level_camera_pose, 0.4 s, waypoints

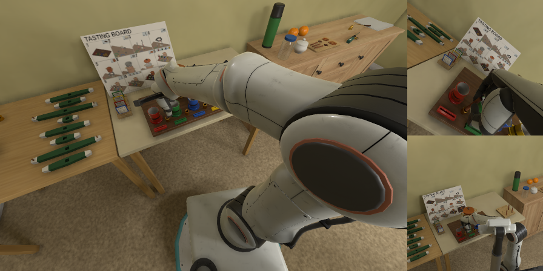R -170 524 507, -3 100 6, -44 -7 89, 0, tips 24 51 154, 26 79 156, 9 64 89, -14 60 80, -31 60 72. Base. Camera 614, 0 82 58, 100 0 0
R457631377497600506456493589000t500500500i500500500m500500500r500500500l500500500 B500500500

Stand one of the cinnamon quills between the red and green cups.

R458633377496600506456493590000t501504498i500495498l501500500
